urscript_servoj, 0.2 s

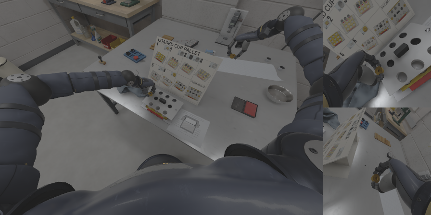R joints 74 67 -61 62 98 -69 -35, 601 -523 984, 0 0 -100, 90 43 0, 23, tips 15 27 125, 24 64 125, 6 66 126, -10 42 56, -22 41 51. L joints 83 20 -111 84 75 -30 17, 566 -24 799, 0 0 -100, -56 83 0, 20, tips 19 -28 124, 24 -64 125, 6 -62 124, -10 -41 58, -21 -40 52. Torso joints 661. Base. Camera 117 -13 1356, 50 -10 -86, -19 -98 0
servoj([1.2899, 1.1701, -1.0566, 1.0857, 1.7145, -1.2011, -0.6194]) # right
rq_move(194) # right
set_thumb([0.015, 0.027, 0.125]) # right
set_index([0.024, 0.064, 0.125]) # right
set_middle([0.006, 0.066, 0.126]) # right
set_ring([-0.010, 0.042, 0.056]) # right
set_little([-0.022, 0.041, 0.051]) # right
servoj([1.4560, 0.3531, -1.9306, 1.4598, 1.3083, -0.5270, 0.2960]) # left
rq_move(201) # left
set_thumb([0.019, -0.028, 0.124]) # left
set_index([0.024, -0.064, 0.125]) # left
set_middle([0.006, -0.062, 0.124]) # left
set_ring([-0.010, -0.041, 0.058]) # left
set_little([-0.021, -0.040, 0.052]) # left
set_torso([0.661])
set_base([0.000, 0.000, 0.0000])

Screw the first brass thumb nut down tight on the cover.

servoj([1.2901, 1.1708, -1.0564, 1.0865, 1.7147, -1.2013, -0.6191]) # right
rq_move(234) # right
set_thumb([0.016, 0.038, 0.122]) # right
set_index([0.023, 0.059, 0.124]) # right
set_middle([0.007, 0.061, 0.124]) # right
set_little([-0.021, 0.041, 0.052]) # right
servoj([1.4537, 0.3515, -1.9275, 1.4476, 1.3701, -0.5211, 0.2049]) # left
rq_move(240) # left
set_thumb([0.016, -0.056, 0.113]) # left
set_index([0.021, -0.048, 0.119]) # left
set_middle([0.006, -0.050, 0.119]) # left
set_ring([-0.010, -0.041, 0.057]) # left
